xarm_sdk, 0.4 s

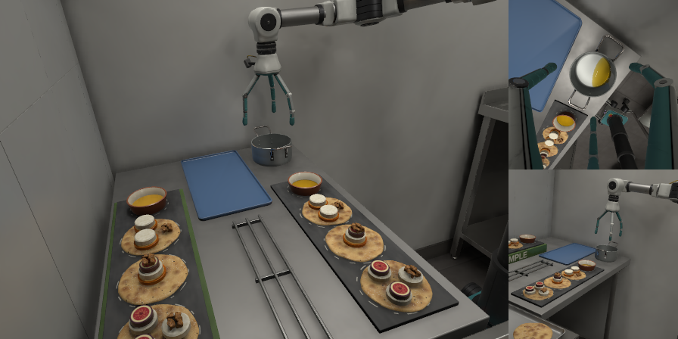R 581 -541 150, 0 0 -100, -100 5 0, 159, tips 0 -86 199, 74 43 200, -74 43 200. Base. Camera 996 431 499, -30 -84 -45, -93 37 -7
arm.set_servo_cartesian([581.5, -541.4, 149.9, 179.9, 0.0, -92.7])
arm.set_gripper_position(770)
arm.move_thumb(0.0, -86.1, 199.2)
arm.move_index(74.0, 42.7, 199.9)
arm.move_middle(-73.9, 43.0, 199.7)
base.move(0.0, 0.0, 0.0)

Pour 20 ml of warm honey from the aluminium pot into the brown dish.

finish()
